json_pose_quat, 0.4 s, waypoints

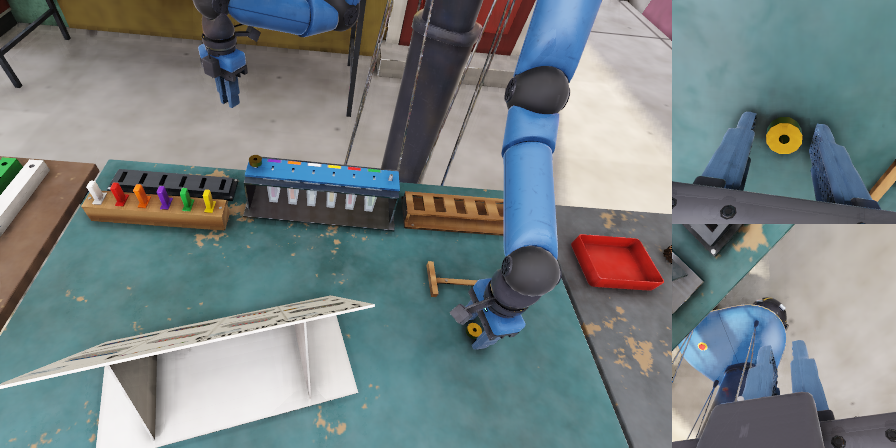R 370 -340 161, 0 0 -100, -3 -100 0, 16. L 512 387 18, 0 0 -100, -75 -67 0, 48. Base. Camera 929 257 692, -56 -27 -78, -52 85 8
{"right": {"position": [0.370, -0.340, 0.161], "rotation": [0.002, -1.000, 0.014, 0.001], "gripper": 0.016}, "left": {"position": [0.512, 0.387, 0.018], "rotation": [0.001, -0.912, 0.409, 0.002], "gripper": 0.048}, "base": [0.000, 0.000, 0.000]}

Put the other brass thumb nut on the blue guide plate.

{"right": {"position": [0.369, -0.341, 0.161]}, "left": {"rotation": [0.001, -0.912, 0.409, 0.001], "gripper": 0.018}}
